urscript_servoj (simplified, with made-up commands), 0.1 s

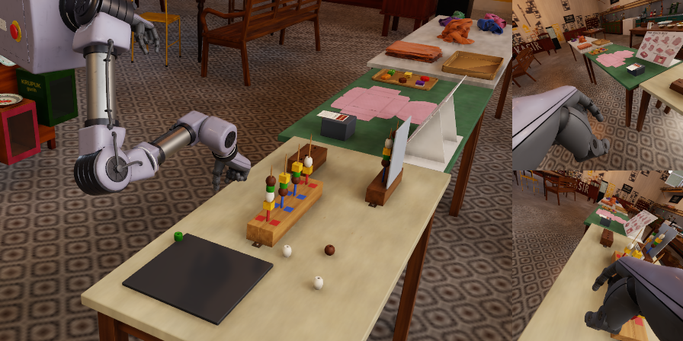R joints -26 27 127 33 -61 10, 337 -288 140, -8 23 -97, 98 17 -4, 22, tips 14 20 124, 23 72 126, 5 43 74, -11 40 66, -27 38 59. L joints 18 40 108 47 -82 35, 549 400 333, 3 -37 -93, -97 -23 6, 18, tips 15 -24 124, 22 -69 126, 5 -44 74, -11 -40 66, -27 -38 59. Torso joints 590. Base. Camera -579 -1373 857, 62 65 -43, 74 -67 6
right: servoj([-0.4579, 0.4797, 2.2227, 0.5761, -1.0696, 0.1739])
right: rq_move(196)
right: set_thumb([0.014, 0.020, 0.124])
right: set_index([0.023, 0.072, 0.126])
right: set_middle([0.005, 0.043, 0.074])
right: set_ring([-0.011, 0.040, 0.066])
right: set_little([-0.027, 0.038, 0.059])
left: servoj([0.3167, 0.7002, 1.8876, 0.8123, -1.4352, 0.6132])
left: rq_move(208)
left: set_thumb([0.015, -0.024, 0.124])
left: set_index([0.022, -0.069, 0.126])
left: set_middle([0.005, -0.044, 0.074])
left: set_ring([-0.011, -0.040, 0.066])
left: set_little([-0.027, -0.038, 0.059])
set_torso([0.590])
set_base([0.000, 0.000, 0.0000])

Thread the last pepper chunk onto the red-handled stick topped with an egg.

right: servoj([-0.6284, 0.5256, 2.2188, 0.5980, -0.8928, 0.1229])
right: rq_move(195)
right: set_thumb([0.015, 0.020, 0.124])
right: set_index([0.022, 0.072, 0.126])
left: servoj([0.3173, 0.6995, 1.8876, 0.8100, -1.4355, 0.6127])
left: set_thumb([0.015, -0.023, 0.124])
set_base([0.000, 0.000, -0.0001])
